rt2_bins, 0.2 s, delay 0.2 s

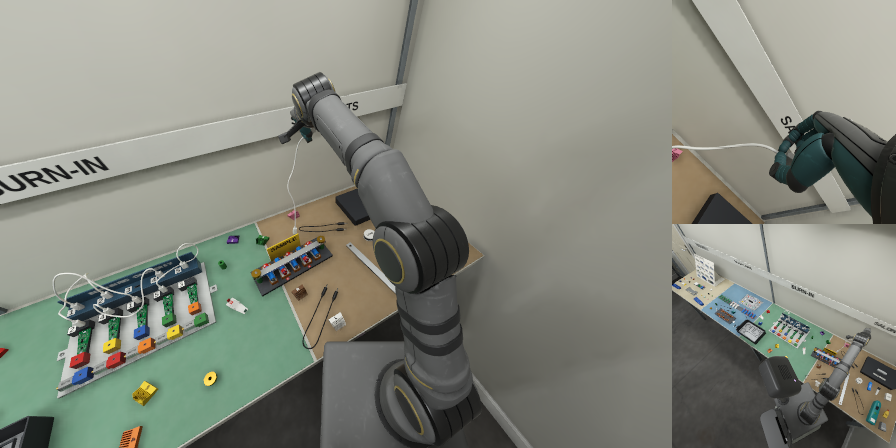R 601 241 405, 36 -9 -93, 84 46 28, 0, tips 15 31 90, 16 44 92, 5 38 53. Base. Head 0 48. Camera 18 159 699, 67 0 -74, 0 -100 0

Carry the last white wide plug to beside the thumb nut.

0 128 128 128 128 128 128 254 128 128 128 128 128 128 128 128 128 128 128 128 128 128
